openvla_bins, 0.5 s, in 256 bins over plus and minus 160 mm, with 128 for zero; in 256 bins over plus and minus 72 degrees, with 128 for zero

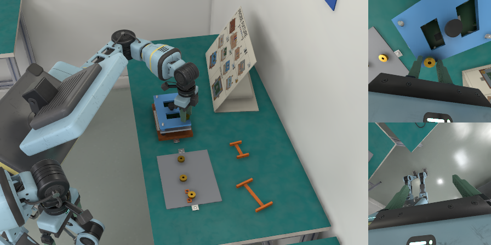R -291 274 1135, 0 72 70, -29 67 -68, 110. L 8 -27 1815, 0 72 70, 46 -62 63, 36. Base. Camera 1337, 0 -72 -70

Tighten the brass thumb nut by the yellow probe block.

128 128 128 128 128 128 255 129 128 128 128 99 99 84 128 128 128
